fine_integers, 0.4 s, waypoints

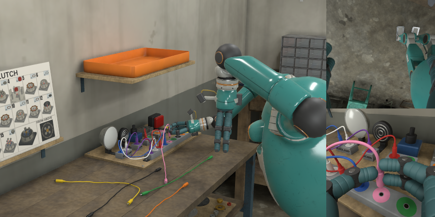R 585 -350 91, 95 25 -19, 25 -97 0, 3, tips 0 -12 130, 12 6 130, -12 10 132. L 233 371 325, 0 0 -100, 0 -100 0, 126, tips 0 75 145, 12 -74 147, -12 -74 147. Base. Camera 77 1616 752, 25 -93 -26, -97 -26 0
58512,-35043,9094,-22898,-2961,-18840,269,0,-1200,13017,1151,589,13018,-1151,970,13178,23262,37056,32499,31413,-14,12,12610,0,7514,14544,1151,-7402,14656,-1151,-7403,14656,0,0,0

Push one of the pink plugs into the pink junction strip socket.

58484,-34965,7661,-22894,-2968,-18849,0,0,414,11905,1151,-677,12224,-1151,-575,12215,23260,37030,32517,31415,-13,14,12610,0,7514,14544,1152,-7402,14656,-1151,-7403,14656,0,9,1
